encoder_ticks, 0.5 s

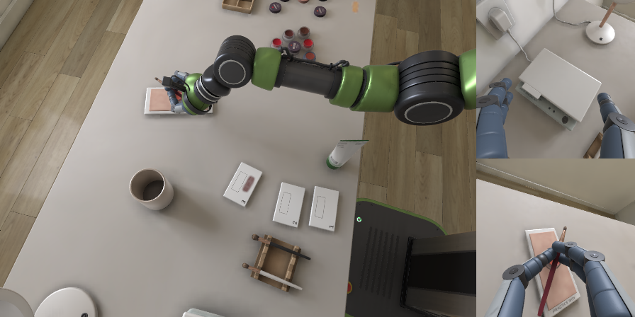R joints -8 40 55 20 -59 62, 854 -131 86, 75 -26 -61, 6 -89 45, 0, tips 0 -7 145, 12 3 145, -12 10 147. L joints 25 1 131 32 -92 99, 519 385 174, 45 37 -81, 58 -81 -5, 126, tips 0 75 145, 12 -74 147, -12 -74 147. Torso joints 537. Camera 573 202 692, 11 -34 -94, -94 -33 1
1959,2503,2669,2280,1381,2755,0,0,-7,145,12,3,145,-12,10,147,2336,2064,3543,2407,1002,3180,126,0,75,145,12,-74,147,-12,-74,147,537

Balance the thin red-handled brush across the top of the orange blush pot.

1966,2519,2628,2290,1402,2737,0,0,-1,143,12,2,144,-12,0,143,2336,2064,3543,2406,1002,3180,126,0,75,145,12,-74,147,-12,-74,147,537
